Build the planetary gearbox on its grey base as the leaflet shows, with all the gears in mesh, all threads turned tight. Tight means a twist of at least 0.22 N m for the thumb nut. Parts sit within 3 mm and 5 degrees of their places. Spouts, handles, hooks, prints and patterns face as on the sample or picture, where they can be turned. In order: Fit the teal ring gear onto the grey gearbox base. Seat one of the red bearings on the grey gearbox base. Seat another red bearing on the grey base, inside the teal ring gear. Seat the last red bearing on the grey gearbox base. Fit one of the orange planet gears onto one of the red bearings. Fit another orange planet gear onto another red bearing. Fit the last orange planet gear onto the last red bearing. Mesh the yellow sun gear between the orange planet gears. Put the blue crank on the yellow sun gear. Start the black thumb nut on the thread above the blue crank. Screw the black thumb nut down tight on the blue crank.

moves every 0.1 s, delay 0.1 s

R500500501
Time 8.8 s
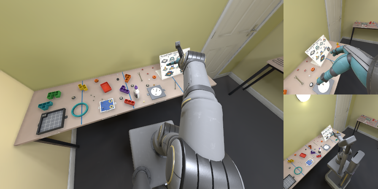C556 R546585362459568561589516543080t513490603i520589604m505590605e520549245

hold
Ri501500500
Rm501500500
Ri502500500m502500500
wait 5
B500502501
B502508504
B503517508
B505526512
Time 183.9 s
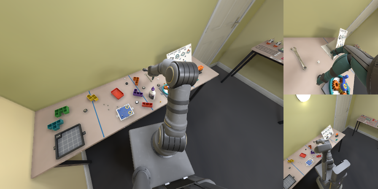C556 R527644403496597525557482580080t513489603i520589604m505590605e532557310

R391443484507450518500e482480464
R399448468499457519500e487483466
R416457457491465515500e491486469
R436467452487472510500e495489473
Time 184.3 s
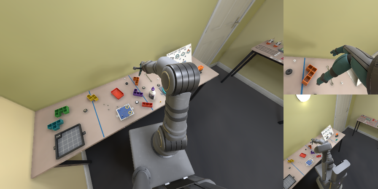C556 R489625396463591519505482598080t513489603i520589604m505590605e525549296

R455476454485479505500
R471484460486485502500
R483489470489490501500
R491494482493494500500
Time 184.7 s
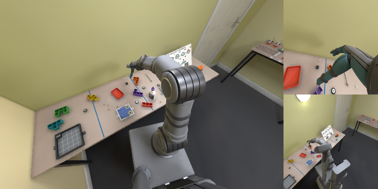C556 R476619381458591497485497599080t513489603i520589604m505590605e524547289

hold
hold
R500499500499500500500
hold
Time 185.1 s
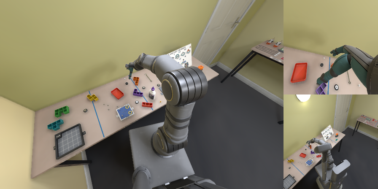C556 R475618379458591493483500599080t513489603i520589604m505590605e524546288

hold
hold
R500502500
R500508500e500508500
R500516500e500516500
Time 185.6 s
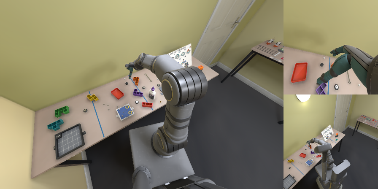C556 R475618379458591493483500599080t513489603i520589604m505590605e524547288

R501525501e500524500
R501531501e500528502
R501533501e500529502
R500531500e500529501
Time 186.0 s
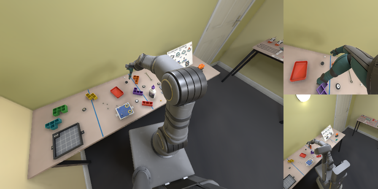C556 R475619379458591493483500599080t513489603i520589604m505590605e524548289

R500530500e500528500
R500528500e500528500
R501527500e500528499
R501527500e500528499
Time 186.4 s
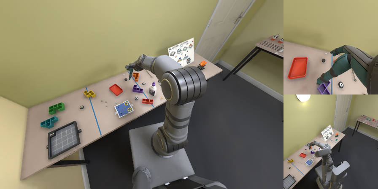C556 R475620379458591493483500599080t513489603i520589604m505590605e524548289

R501526500e500528499
R500527500e500528500
R500527501e500528500
R500523501e500527498
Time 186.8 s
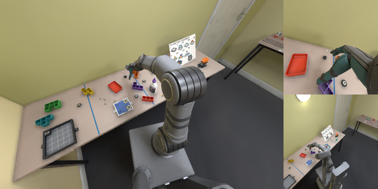C556 R475620379458591493483500599080t513489603i520589604m505590605e524548289

R501516501e500522498
R501508500
hold
hold
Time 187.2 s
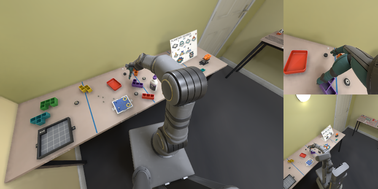C556 R475618379458591493483500599080t513489603i520589604m505590605e524546288

hold
R498501504500498499500t500510501i500495501m500495500
R495502509501495497500t500515501i500490501m500489500
R491503517502490494500t500515501i500487501m500488500
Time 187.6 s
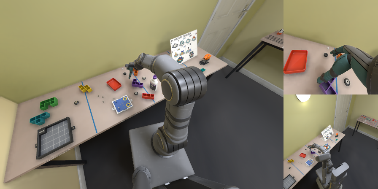C556 R475618380460591492481500598074t513498604i520583606m505585605e523547289

R487505523503486491500t500512500i500489500m500488500
R484507528504483488500t500512500i500490500m500488500
R482508531504481487500t500506500i500490500m500488500
R481510533505480487500t500502500i500495500m500496500
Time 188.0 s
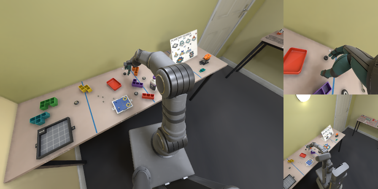C556 R470620388472596490465500594045t513512605i520569606m505569605e519551299

R481511533506480488500t500511498i500497499m500497499
R481513532508480488500t500501500i500498500m500498500
R482514531508480489500t500506499i500495499m500495499
R483516528509481489500t502519496i499487498m500488497
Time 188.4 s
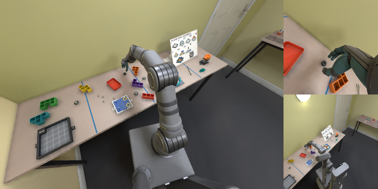C556 R466624397486599491447500585037t513516604i520566605m505566605e516558308

R486518525508482490500t500501500i500499500m500499500
R490517518507485492500t500494501m500502501
R494515511506489495500
R498509505
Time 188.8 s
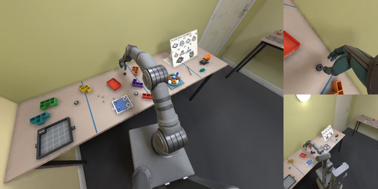C556 R461630405499600499430500572033t513517604i520563605m505563605e511569318

hold
hold
hold
R500500500
hold
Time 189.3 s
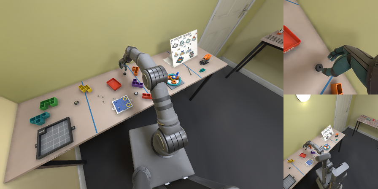C556 R461631406500600500429500570036t513515604i520564605m505564605e511570318

R500503500
R501508499
R502517499
R502525499499500500500
R502528499
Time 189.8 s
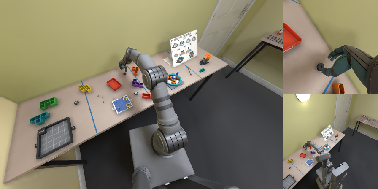C556 R461634406500600500429500570036t513515604i520564605m505564605e511570319

R501526499
R501518500
hold
R501504500
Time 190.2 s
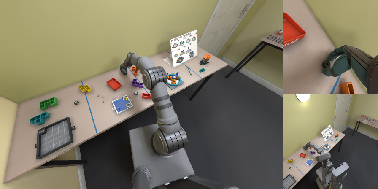C556 R461643405500600500429500570036t513515604i520564605m505564605e512572320

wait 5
R501499500
hold
hold
Rt500505500i500495500m500495500
hold
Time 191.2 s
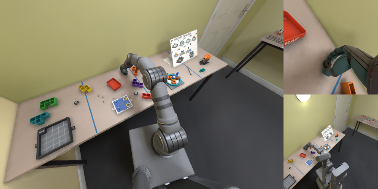C556 R462643405500600500429500570034t513516604i520563605m505563605e512572320

Rt500505500i500495500
Rt500504500i500495500m500495500
Rt500504500i500495500
Ri500495500m500496500
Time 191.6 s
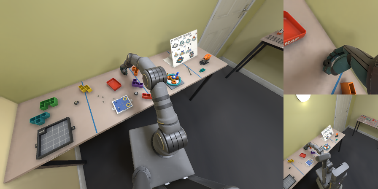C556 R462643405500600500429500570023t513521604i520557605m505557605e512572320

Rt499499500i500499500m500495500
Rt500503499i500498499m500499499
Rt500509498i500496499m500498499
Rt501512498
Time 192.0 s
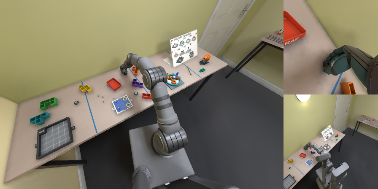C556 R462643405500600500429500570021t513521604i520555605m505555605e512572320

Rt501510498i499496499m500497499
Rt501509498i499494499m500495499
Rm500495498
hold
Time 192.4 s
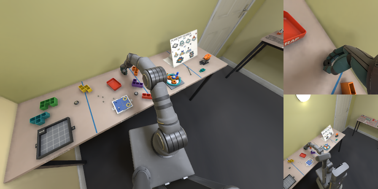C556 R462643405500600500429500570020t513523604i520555606m505555605e512572320

hold
R501496500
R502492500
R504485499500499500500
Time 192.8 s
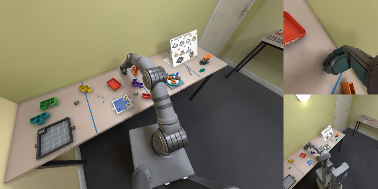C556 R462642405500600500429500570020t513522604i520555606m505555605e512572320

R508478498500498500500
R518469496500496500500
R530462494500494500500
R545460492500492500500
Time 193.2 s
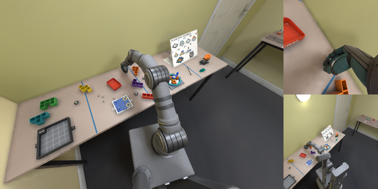C556 R466633404500600500426500567020t513522604i520555606m505555605e515568318

R556463489500491500500
R563469488500490500500t502511497i499494498m500496499
R567474487500490500500t502512497i499493498m500495499
R569479487500490500500t502513496m500495498
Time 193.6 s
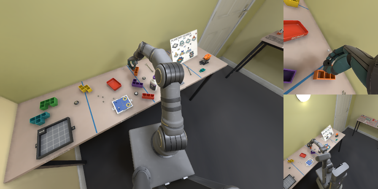C556 R485623401500600500419500559020t513523604i520555606m505555605e526560313

R571483486499491500500m500494498
R572486486499491500500i498492498
R572489486499490500500
R572491486500490500500
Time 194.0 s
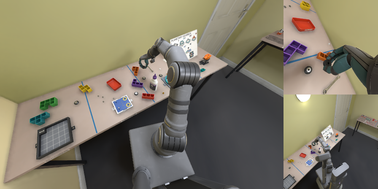C556 R508618396500600500414500551019t513523604i520555606m505555605e535557308

R572494487500490500500
R572496487500491500500
R572498486500490500500
R572500486500490500500
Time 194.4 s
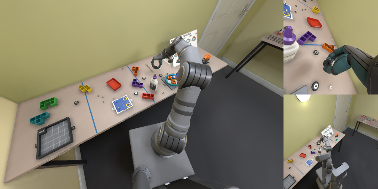C556 R529616392500600501409500542019t514523604i520555606m505555605e541557307

R572502486500490500500
R569506487499491499500
R564509488499492499500
R550512491499493499500
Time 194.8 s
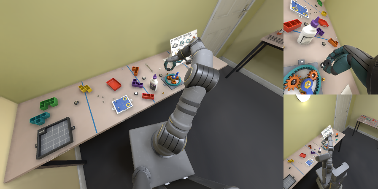C556 R554617387500600500405500531019t514523604i520555606m505555605e552562309

R534513493500495500500
R518510496
hold
R502502500
